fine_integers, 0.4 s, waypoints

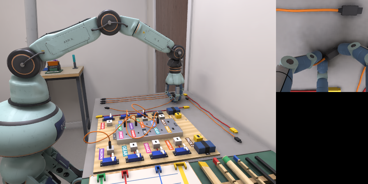R 637 43 15, 1 0 -100, 87 -49 0, 20, tips 0 -9 147, 32 19 146, -6 5 147. Base. Camera 302 -831 367, 15 94 -31, 98 -17 -4
63746,4343,1496,27139,15811,91,2010,0,-892,14675,3212,1912,14643,-635,463,14665,0,0,0

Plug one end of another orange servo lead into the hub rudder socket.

63650,4273,2722,27196,15540,1645,1815,0,-613,14588,3297,1813,14626,-658,403,14642,12,-1,-1
